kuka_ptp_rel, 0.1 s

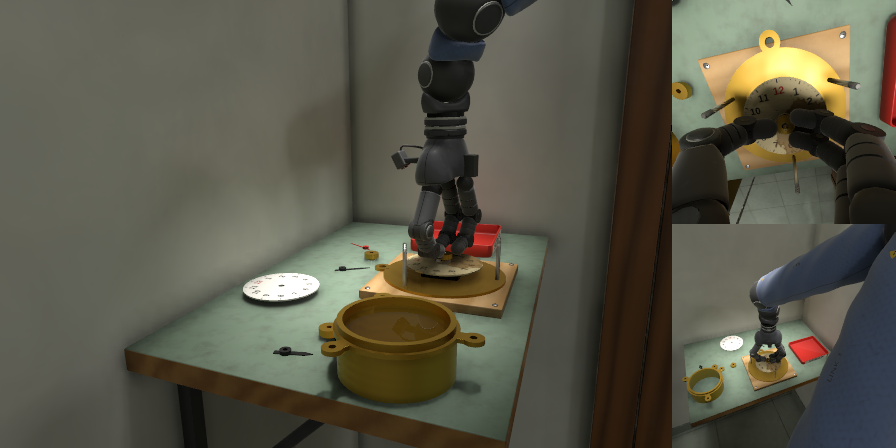R joints 137 12 -134 113 -45 31 -116, 683 -14 50, 0 0 -100, 51 -86 0, 13, tips 0 -19 158, 15 16 161, -15 17 161. Torso joints 450. Base. Camera 41 374 279, 92 -31 -23, -33 -94 -3

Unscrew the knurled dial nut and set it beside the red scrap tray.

PTP_REL {A1 0.62, A2 -0.57, A3 -0.97, A4 0.06, A5 1.34, A6 0.38, A7 -8.47}
GRIP(0.0)
